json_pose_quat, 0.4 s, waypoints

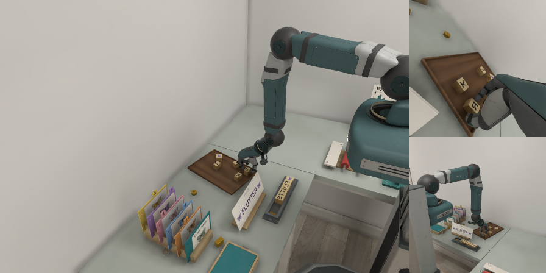R 517 -82 30, -1 -11 -99, 100 -4 0, 19, tips 15 23 124, 15 71 125, 6 43 73. Camera 146 840 847, 45 -71 -54, -86 -50 -6
{"arm": {"position": [0.517, -0.082, 0.030], "rotation": [0.038, 0.722, 0.690, -0.043], "gripper": 0.019, "thumb": [0.015, 0.023, 0.124], "index": [0.015, 0.071, 0.125], "middle": [0.006, 0.043, 0.073]}}

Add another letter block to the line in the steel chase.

{"arm": {"position": [0.517, -0.082, 0.029], "rotation": [0.038, 0.721, 0.690, -0.042], "gripper": 0.007, "thumb": [0.015, 0.030, 0.124], "index": [0.015, 0.064, 0.125], "middle": [0.006, 0.043, 0.074]}}
